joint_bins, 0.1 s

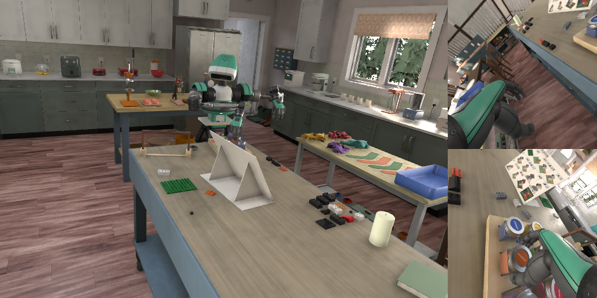R joints 91 28 -86 95 52 -104 103, 539 -103 98, -1 -1 -100, 75 -66 0, 61, tips 16 9 124, 24 85 125, 6 85 125, -10 43 56, -22 42 51. L joints 71 77 -47 126 72 -84 45, 440 277 193, -1 0 -100, -100 0 1, 61, tips 15 -9 124, 24 -84 125, 6 -85 125, -10 -40 66, -22 -39 59. Torso joints 326. Base. Camera 2387 -1126 770, -84 42 -34, 42 90 8

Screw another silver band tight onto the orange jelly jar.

127 142 128 138 129 155 92 183 128 128 128 128 128 128 128 127 128 128 129 127 127 129 127 128 128 128 128 128 128 128 162 128 128 128 128 128 128 128 128 128 128 128 128 128 128 128 128 128 128 128
